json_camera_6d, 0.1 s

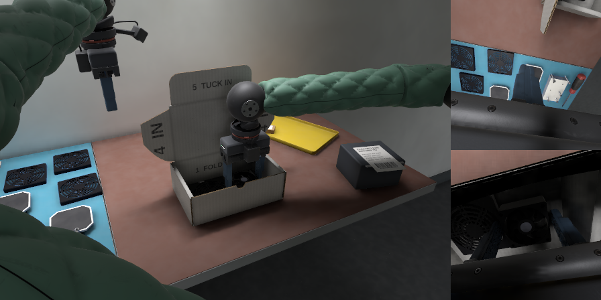R 46 73 808, 0 86 51, 91 -21 36, 74. L -240 -96 673, 1 86 51, 41 46 -79, 0. Base. Camera 1317, 0 -86 -50
{"right": {"position": [0.046, 0.073, 0.808], "rotation": [-0.411, -0.465, 0.784, 0.911, -0.207, 0.356], "gripper": 0.074}, "left": {"position": [-0.240, -0.096, 0.673], "rotation": [0.911, -0.216, 0.352, 0.413, 0.461, -0.785], "gripper": 0.000}, "base": [0.000, 0.000, 0.000]}

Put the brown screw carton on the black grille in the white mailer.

{"right": {"position": [0.046, 0.049, 0.795], "rotation": [-0.411, -0.465, 0.784, 0.912, -0.206, 0.356], "gripper": 0.080}, "left": {"position": [-0.240, -0.096, 0.673], "rotation": [0.911, -0.216, 0.352, 0.413, 0.462, -0.785], "gripper": 0.000}, "base": [0.000, 0.000, 0.000]}
